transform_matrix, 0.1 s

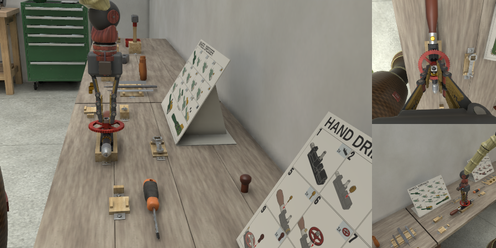R 498 131 883, -1 -1 -100, 94 -35 -1, 17. Base. Camera 133 -909 1255, 49 80 -34, 86 -51 4
matrix: 0.351 0.936 -0.011 0.498 0.936 -0.352 -0.005 0.131 -0.009 -0.009 -1.000 0.883; gripper: 0.017
base: 0.000 0.000 0.000

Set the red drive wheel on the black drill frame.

matrix: 0.351 0.936 -0.012 0.497 0.936 -0.351 -0.005 0.131 -0.009 -0.009 -1.000 0.881; gripper: 0.000
